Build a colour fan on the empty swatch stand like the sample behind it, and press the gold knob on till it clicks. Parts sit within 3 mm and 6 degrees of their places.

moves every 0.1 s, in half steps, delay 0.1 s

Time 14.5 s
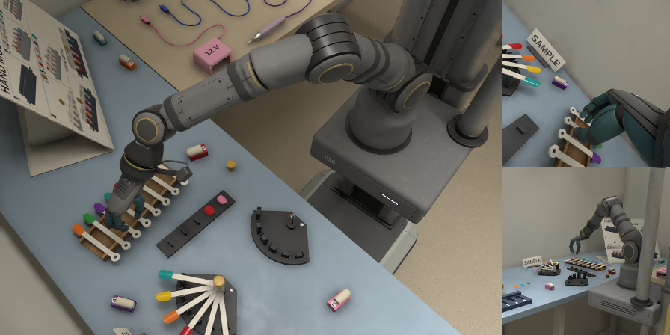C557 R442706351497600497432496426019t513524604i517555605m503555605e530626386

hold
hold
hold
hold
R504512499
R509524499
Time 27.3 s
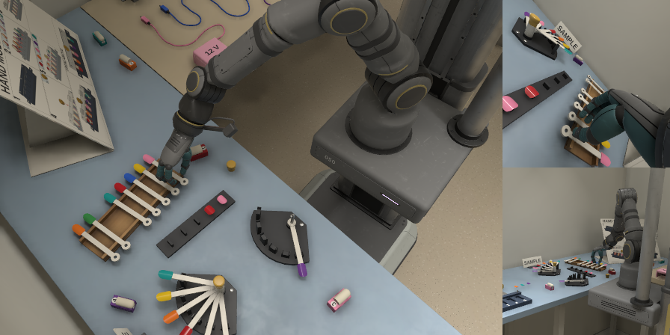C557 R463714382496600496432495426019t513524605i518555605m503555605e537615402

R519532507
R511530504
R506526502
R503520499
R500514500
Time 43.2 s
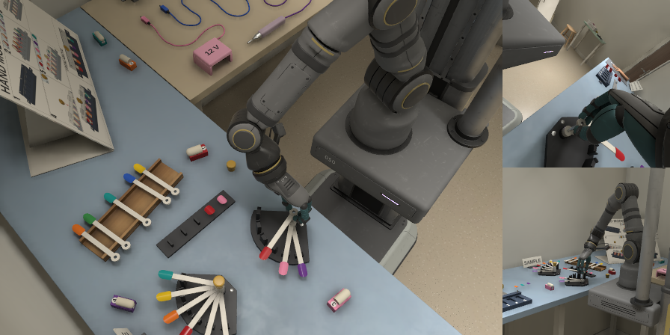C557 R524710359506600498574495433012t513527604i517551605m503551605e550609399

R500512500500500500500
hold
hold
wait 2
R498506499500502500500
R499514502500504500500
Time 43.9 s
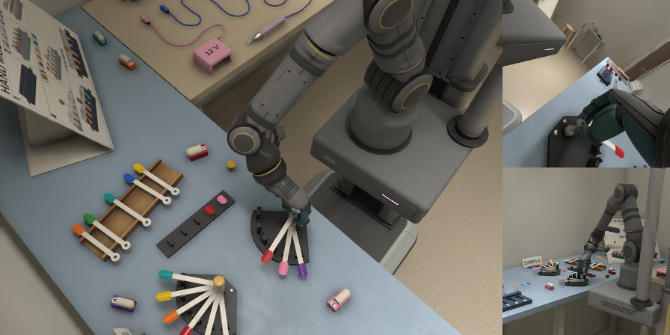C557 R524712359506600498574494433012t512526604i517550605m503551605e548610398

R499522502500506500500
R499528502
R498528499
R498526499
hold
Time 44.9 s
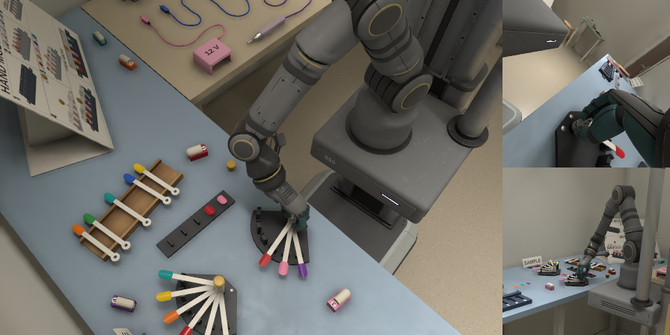C557 R524718360506600498572494431012t512527604i517551605m503551605e545612396

Rt500502500i500499500m500499500
Rt499500500i500501500m500501500
Rt500499500
Rt500498500i500502500m500502500
Rt500498500i500502500m500503500
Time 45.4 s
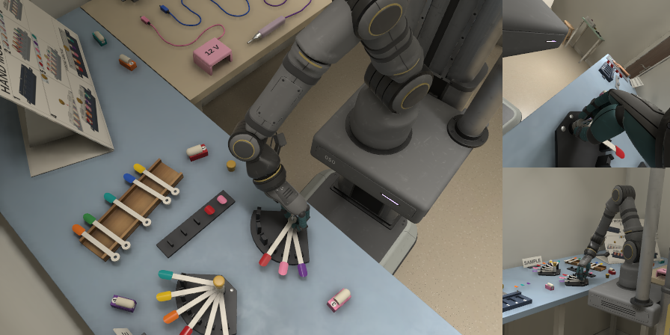C557 R524718360506600498572494431014t512525604i518552605m503552605e545612396

Rt500496500i500504500m500505500
Ri500505500m500507500
Rt501497500m500505500
Ri500503500m500502500
hold
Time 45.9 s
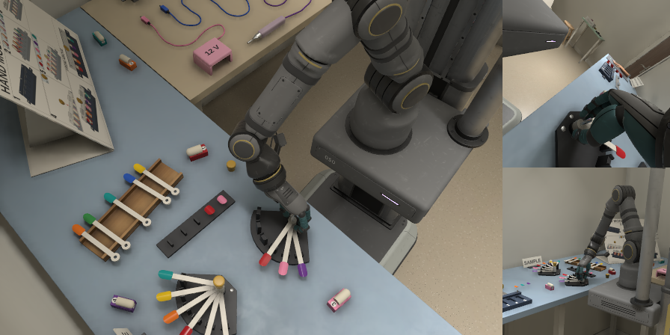C557 R524719360506600498572494431024t512521604i518557605m503559605e545612396

hold
hold
R498488499t500501500m500499500
R500476500
R500456500t501506499i500497499m500498499
R496442501500502500500t500502500i500498500m500498500
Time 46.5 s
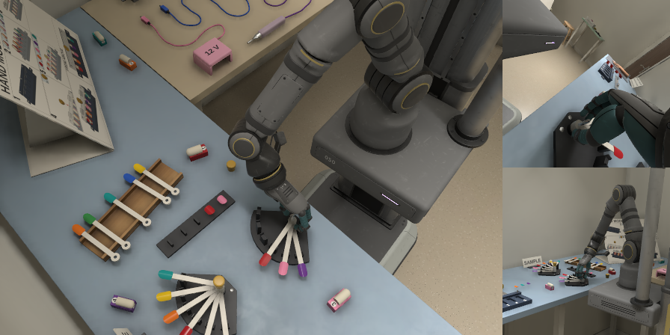C557 R524717360506600498572494431024t513521604i518558605m503558605e545611397

R474434495500512500500i500500501m500499500
R445438487500526500500t500503499i500498500m500499500
R406446477500544500500t500499500i500499500m501500500
R375458470500560500500t500503500i500497500m500499500
R353472467500570500500t500499501i500499500m500498500
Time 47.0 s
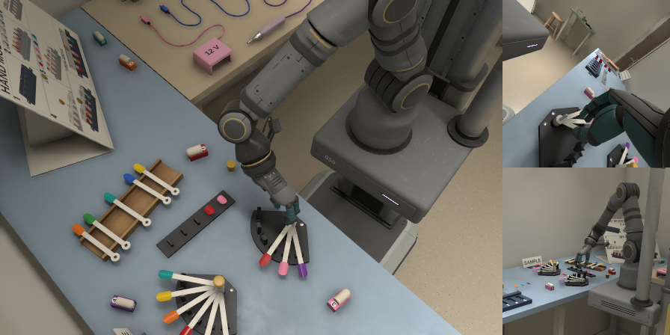C557 R515705357505600497561495421019t513524604i518556605m504556605e550609400

R344486466499574502500t500502500i500498500m500499500e453528477
R341502464499576502500t500499500i501500500m500499500
R339516462499578502500t500499500i500501500
R339524462499578502500i500501500
R339528462499578504500
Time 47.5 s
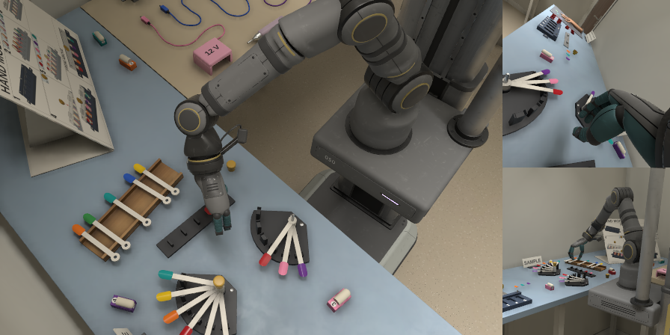C557 R485704350503600496515495401018t513524604i518555605m503555605e541614396

R339528462499578504500
R339530462501578504500
R339530462501578504500
R341530463501578504500
R355526465499572504500
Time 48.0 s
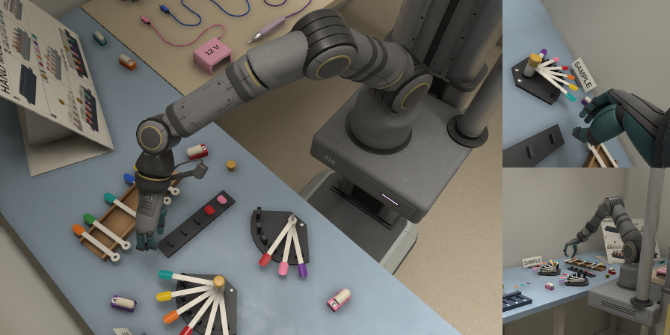C557 R453709343500600496464496407018t513524604i518555605m503555605e529626389

R374522468499562504500
R405516475499548504500
R435512481499532502500
R464508487499518502500
hold
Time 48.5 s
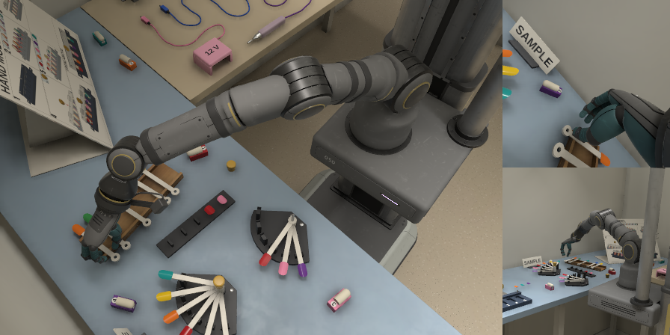C557 R432713338497600496433495426018t513524604i518555605m503555605e521643381

hold
hold
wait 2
R504506501
R509512503
R517524506
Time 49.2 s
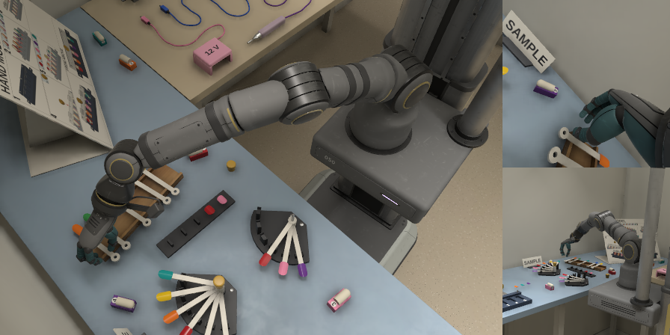C557 R431713337497600496432495427018t513524604i518555605m503555605e521645381

R523530508
R521532507
R513528507
R507526505
R501522503
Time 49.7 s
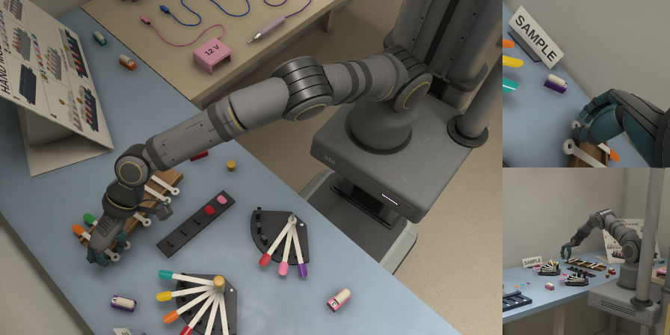C557 R435719338496600496432495427018t513524604i518555605m503555605e521643381

hold
R500506500
hold
hold
hold
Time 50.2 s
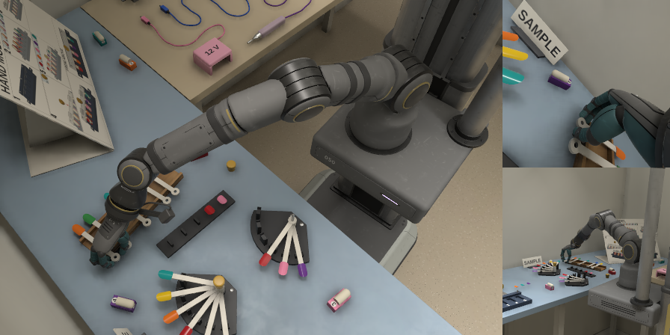C557 R435721339497600496432495427018t513524604i518555605m503555605e521644381

Rt500504500i500495500m500495500
R500500500
Rt500504500i500495500m500495500
Rt500499500i500496500m501500500
Rt500504499i500498499m500499499
Rt501508498i500497499m500498499
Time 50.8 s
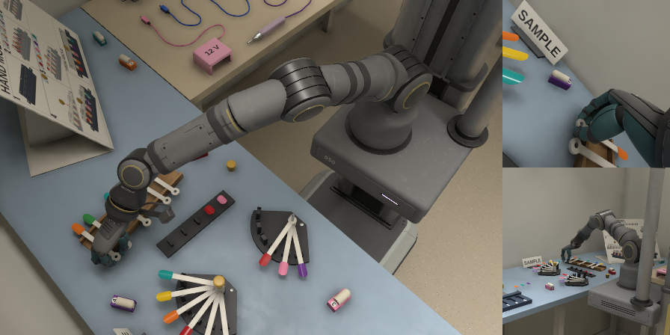C557 R435721339497600496432495427013t513525605i518550606m504551605e521644381

R500492500
R500480500i499496499
R504462501m500497499
R507444505t500506498
R528434516e534440501
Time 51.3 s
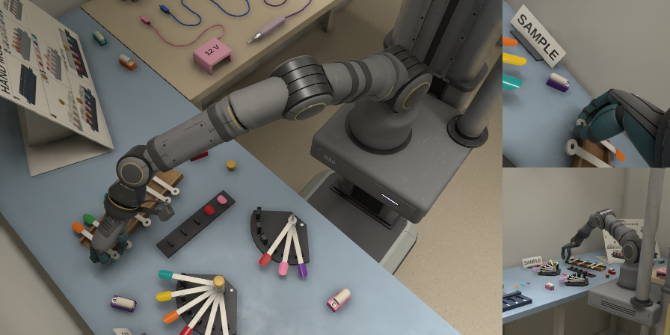C557 R435718339497600496432495427011t513527604i517551606m503551605e522643381

R564432535e555406513
R586442544
R586456545
R565472532
R538486520
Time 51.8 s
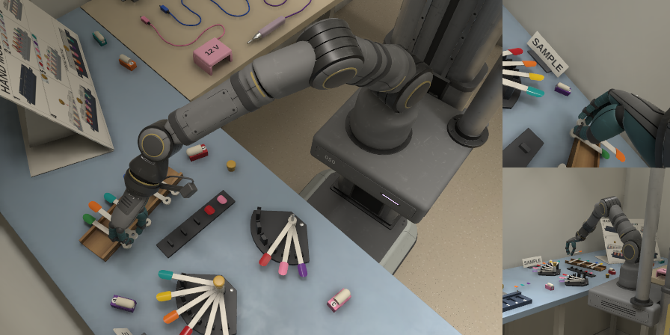C557 R447707345496600496432494427011t513527604i517551606m503551605e531627384

hold
hold
hold
R500500500
B499500500
B491497498
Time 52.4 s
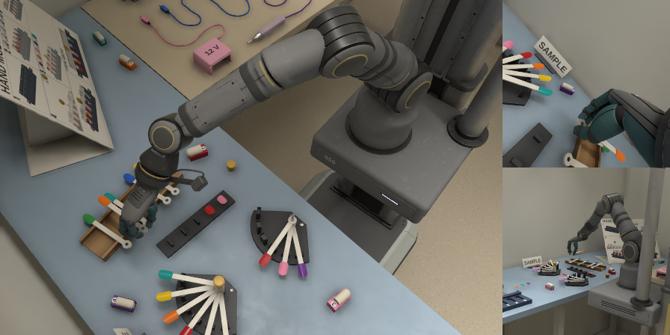C557 R450706347497600496432495427011t513527604i517551606m503551605e534623386

B477493495
B462488492
B452485491
B449485490
B454486491
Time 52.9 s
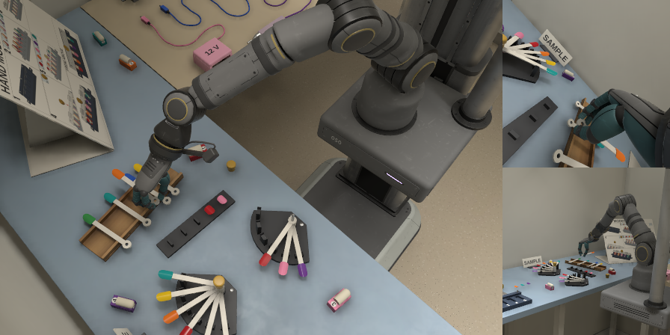C557 R455706366496600496430495429011t513527604i517551606m503551605e539623400

B465489493
B480494496
hold
hold
hold
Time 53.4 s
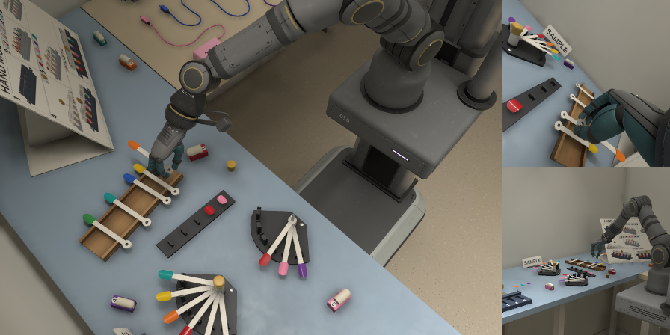C557 R459706380496600496429495430011t513527604i517551606m503551605e545623416

Rt499506498
hold
hold
hold
R510498497500494500500
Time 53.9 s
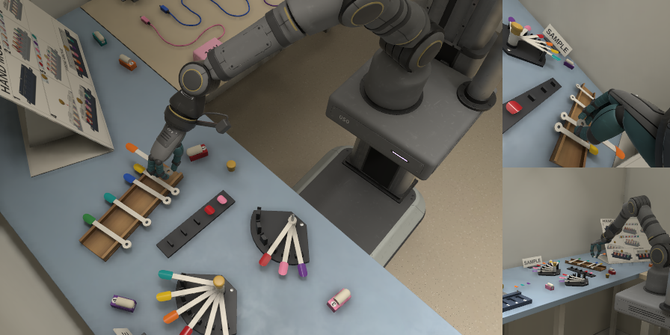C557 R459706380496600496429495430011t512527604i517550605m503551605e545623416

R522494493500488500500
R545488486500474500500
R569484478500462500500
R598478469499446497500
R620474462499434497500
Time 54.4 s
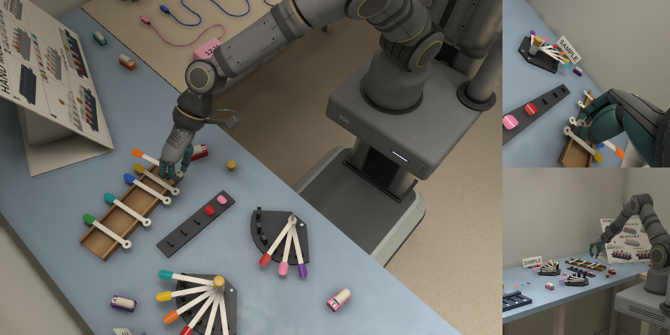C557 R467704377497600496439495421011t512527604i517550605m503551605e547620417

R634476458499424497500
R641482455499420497500
R644494454501418498500
R644506454501418498500
R644518454501418496500
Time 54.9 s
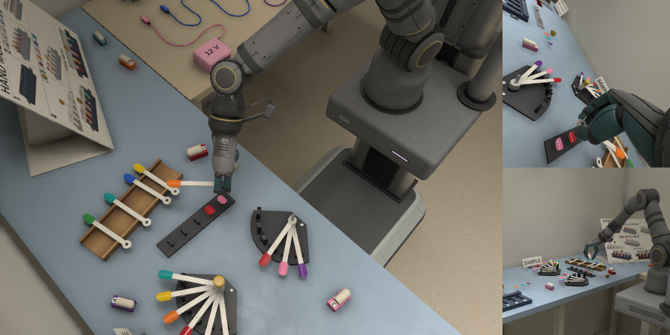C557 R493701369500600495486495401011t512527604i517550605m503551605e554613422

R641524455501420496500
R629528461501428496500
R609524467499438497500
R581520476499454497500
R555514483501468498500
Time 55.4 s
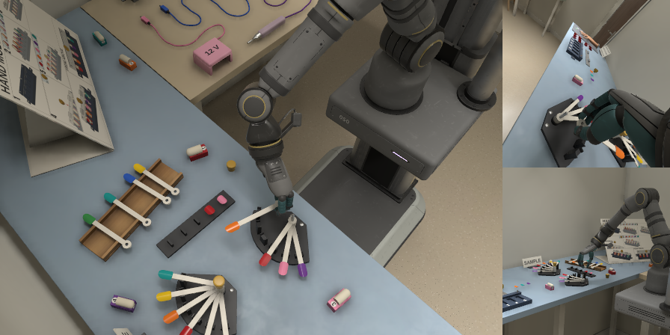C557 R519705361504600496534495406011t512527604i517550605m503551605e557612420

R531508490501482498500
hold
hold
hold
Rt501506499
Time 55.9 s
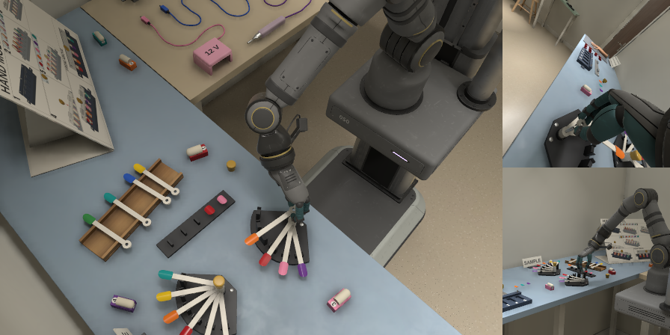C557 R524707359505600497544495411011t512527604i517550605m503551605e557613419

hold
R500504500500502500500
R499514502498506499500
R501520503498510499500
R499524502
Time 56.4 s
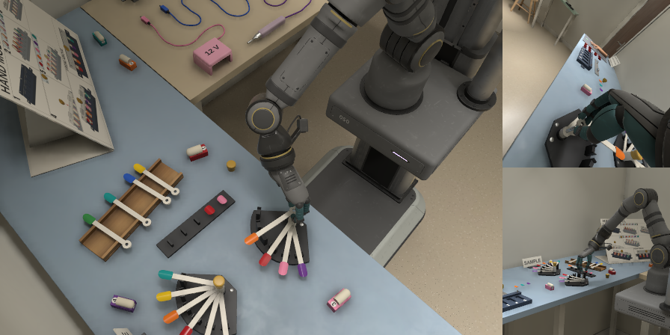C557 R524708359505600496543495410011t512527604i517550605m503551605e557613419

R500522500498506499500
R500520500
R500516500
hold
hold
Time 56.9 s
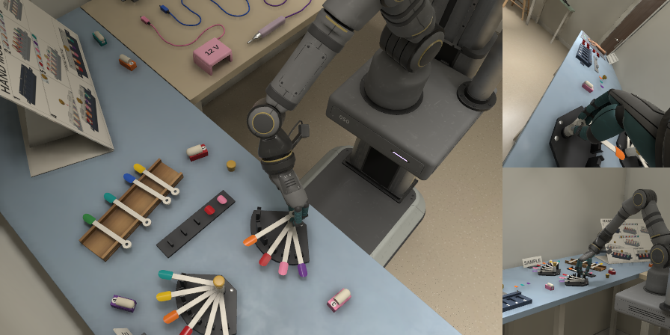C557 R524712359505600495540494409011t512527604i517550605m503551605e556614418

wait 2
R498508499
R500518500e496508488
R500526500503498499500
R500528500
R500520500
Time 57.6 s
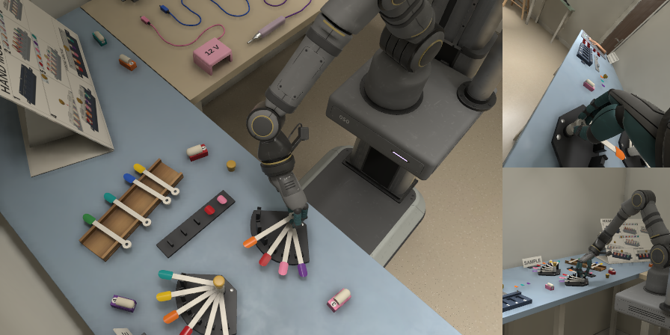C557 R524714359505600495540494409011t512527604i517550605m503551605e555615417

hold
hold
hold
hold
Rt501503499i500498499m500499499
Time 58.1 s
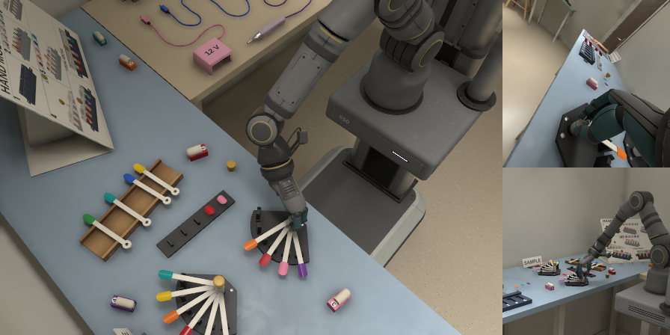C557 R525717359506600496541494409011t512527604i517550605m503551605e553616415

Rt501500500i500500501m500499500
Rt500499500i500501500m500501500
Rt500499500i500502500m500502500
Rt500498500i500502499m500503500
Rt500497500i500503500m500503500
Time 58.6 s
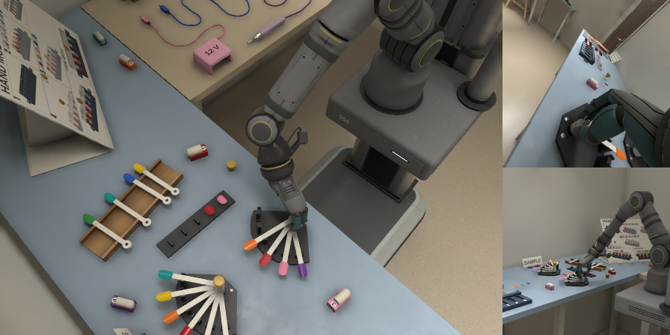C557 R525717359506600496541494409015t513525605i517552606m503552605e553616415

Rt500495500i500507500m500506500
R497500501i500506500
hold
hold
hold
hold
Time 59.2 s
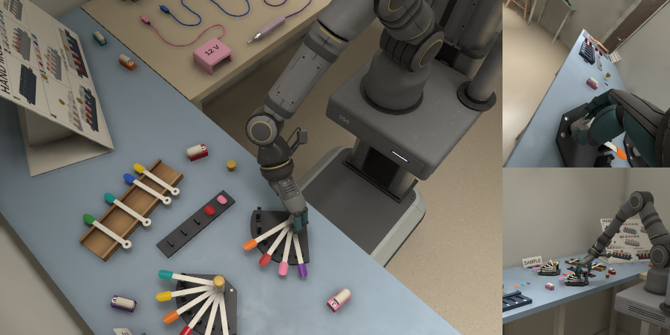C557 R524717360506600496541494409026t512520605i517559605m503559605e553616415

R500488500t500502500i500499500
R500476500t501506499i500497499m500498499
R500456500t500503500i500498500m500498500
R495442502500504500500t500502500m500499500
R468436508500516500500t500505499i500497500m500499500
R437438516500532500500t500499500i501500500m501500500
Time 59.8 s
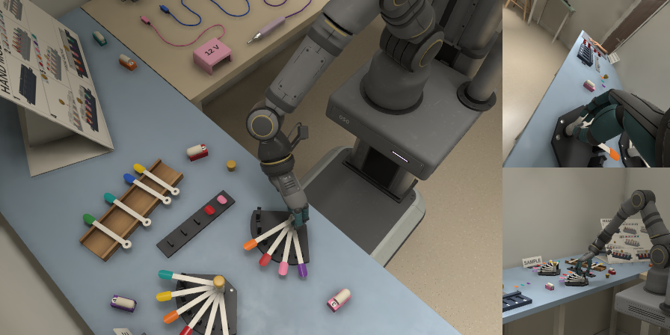C557 R524712360506600496540494409021t513524604i517557605m503557605e556614417

R400450524499550502500t500503499i500497499m500498499
R374464532499562502500t500498500i500499500m500498500
R356488534499572502500t500501500m500499500
R349508537499576502500t500504499i500497499
R346526539501578503500t500505499i500497499m500499500
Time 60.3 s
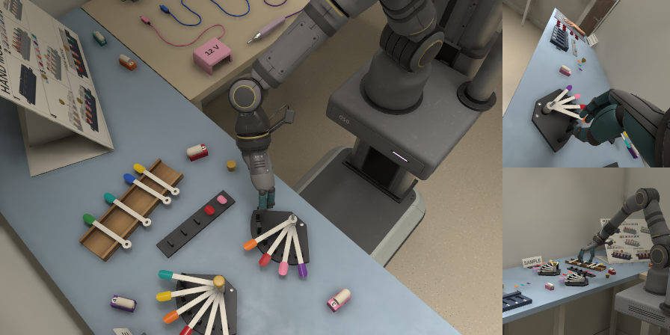C557 R506703364503600495510494401017t513525604i518555605m503556605e556613421

R346534539501578504500t500497501i500501501
R347536537501578504500
R351538536501576504500
R363534534501570503500
R382530528501560503500
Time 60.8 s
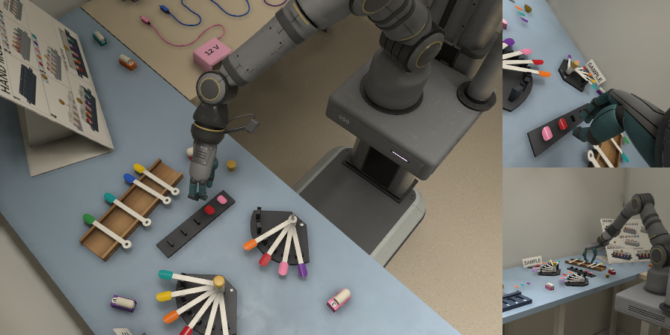C557 R476708371499600495459495409018t513524604i518555606m503555605e547620418

R412522522501544503500
R440516515501530503500
R466508507501518503500
hold
hold
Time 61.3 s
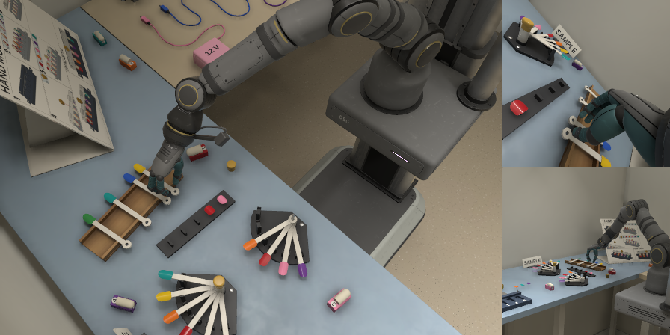C557 R459713375497600496433495426019t513524605i518555606m503555605e541627415

hold
hold
R504508501
R509514505
R516524508e499498502
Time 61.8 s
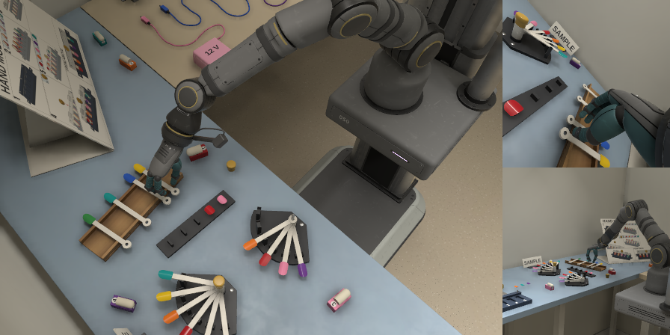C557 R458714375497600496432495427019t513524605i518555606m503555605e540628414

R519530511e499498504
R516532508
R511530506
R506526502
R502520501
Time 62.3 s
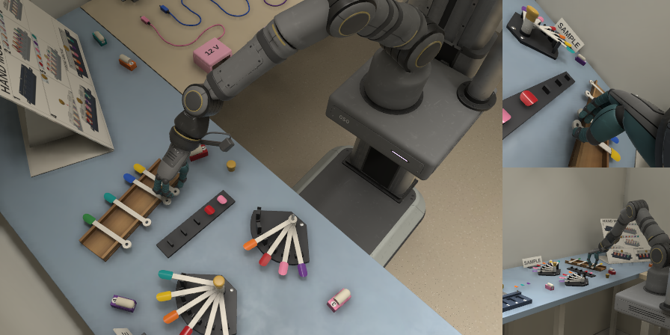C557 R461719377497600496432495427019t513524605i518555606m503555605e540628415

R502514501
R500506500
hold
hold
Rt500503500i500496500m500498501
Rt500505500i500493500m500496501
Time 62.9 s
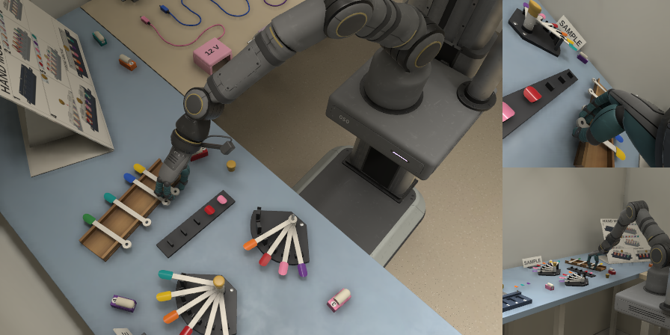C557 R461721377497600496432495427019t513524605i518555606m503555605e539629415

Rt500505500i500493499m500495500
Rt500501500i500498500m500494500
Rt500502499i500497499m500499499
Rt500507498i500495498m500499499
R500498500t501509498i500494498
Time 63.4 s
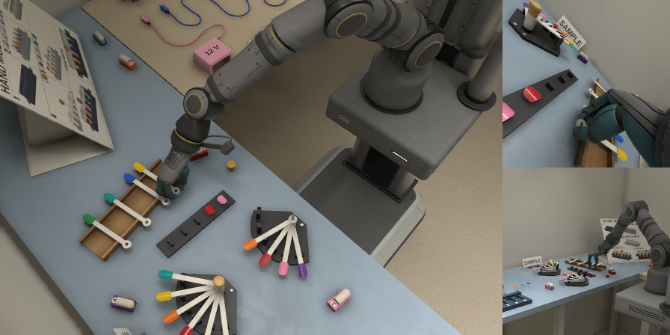C557 R461721377497600496432495427013t513525605i518550606m503550606e539629415

R500488500t501507498i500496499
R500474500
R504454499i499495499m500498499
R516440497500494500500
R552436486500480500500
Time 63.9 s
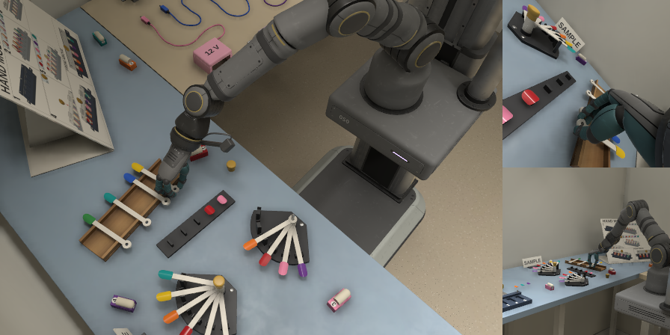C557 R461718377497600496432495427011t513527604i518550606m503551605e540627415

R592438475500464500500
R627444465499452497500i500495498
R648450459499444497500t500508498i500494498
R658462456499440497500
R662476456499438497500t501508498
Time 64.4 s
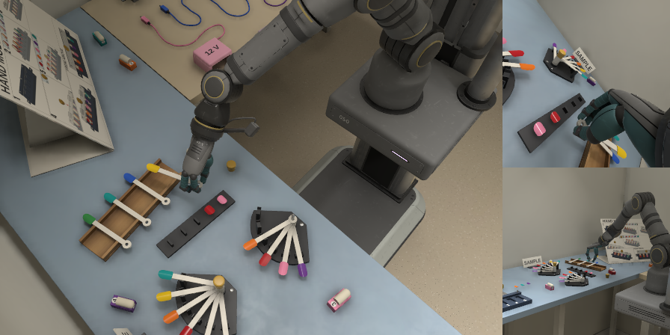C557 R478707372498600495450495414011t513526604i518549606m503551605e551616419

R663492454499438496500m501497499
R662506456501438496500
R651514458501442496500
R634518465501448498500
R601514472499460497500
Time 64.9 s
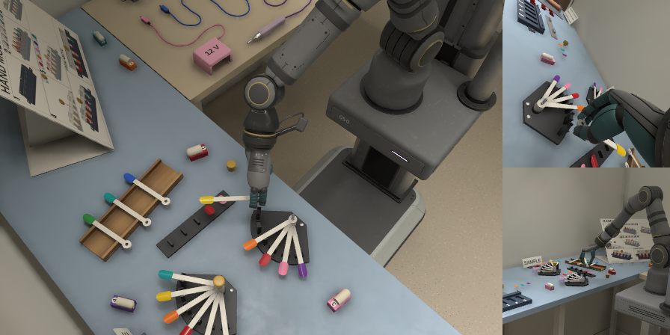C557 R510705364501600495489495401011t513527604i518549606m504551605e561610423

R569510480499472497500
R538506488
hold
hold
hold
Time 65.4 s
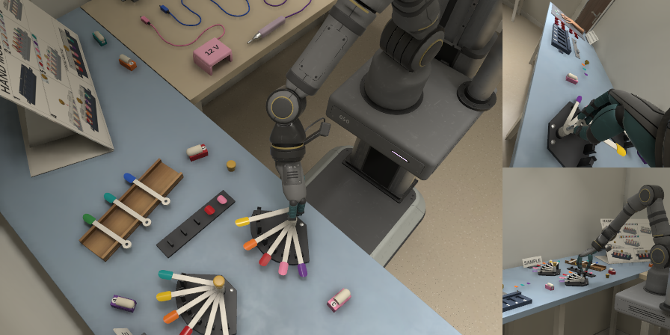C557 R524707360503600495507495400011t513527604i518549606m504551605e564609423

hold
hold
R500504500500504500500
R500510500500508500500
R501518498499512502500
R501522498499514502500
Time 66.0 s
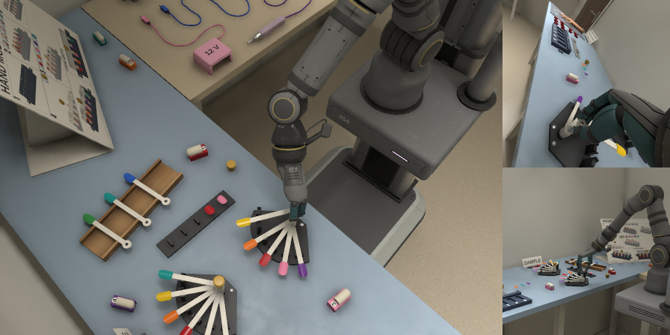C557 R524708359503600495505495400011t513527604i518549606m504551605e564609423

R501522498499512502500
R500518500
R498514499
R498512499
hold
